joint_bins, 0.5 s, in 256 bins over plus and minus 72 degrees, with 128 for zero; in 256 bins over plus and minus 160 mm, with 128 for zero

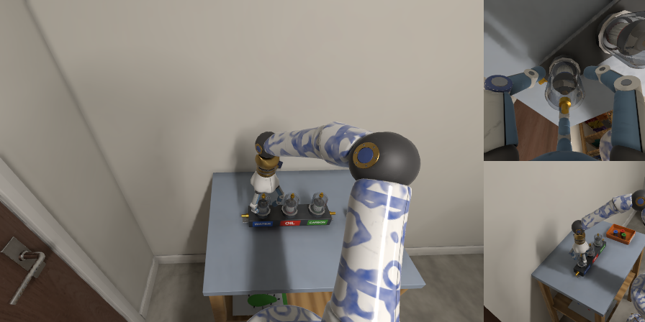R joints 25 43 46 96 -35 57 -169, 545 58 104, 0 0 -100, -93 -38 0, 62, tips 0 -39 146, 34 20 146, -34 20 147. Torso joints 577. Base. Camera 24 148 749, 76 -2 -65, -3 -100 0

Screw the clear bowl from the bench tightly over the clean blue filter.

129 129 129 128 127 129 130 97 128 131 128 125 126 128 131 126 128 128 128 128 128
